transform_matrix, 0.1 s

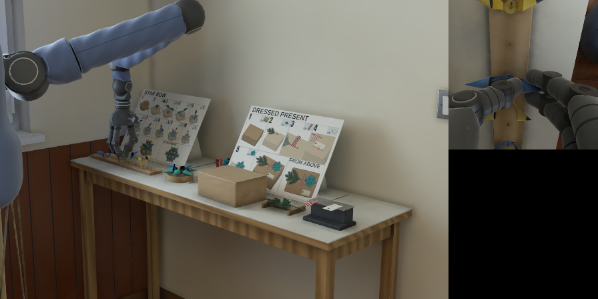R 511 -551 59, 0 1 -100, -54 84 1, 1, tips 0 -11 177, 15 12 178, -15 12 178. Base. Camera -2056 -442 645, 96 -19 -22, -19 -98 1
matrix: -0.839 -0.543 -0.003 0.511 -0.543 0.839 0.013 -0.551 -0.004 0.013 -1.000 0.059; gripper: 0.001; thumb: 0.000 -0.011 0.177; index: 0.015 0.012 0.178; middle: -0.015 0.012 0.178
base: 0.000 0.000 0.000

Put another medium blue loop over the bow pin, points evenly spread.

matrix: -0.839 -0.544 -0.006 0.507 -0.544 0.839 0.013 -0.553 -0.002 0.014 -1.000 0.088; gripper: 0.000; thumb: 0.000 -0.009 0.176; index: 0.015 0.011 0.178; middle: -0.015 0.011 0.178
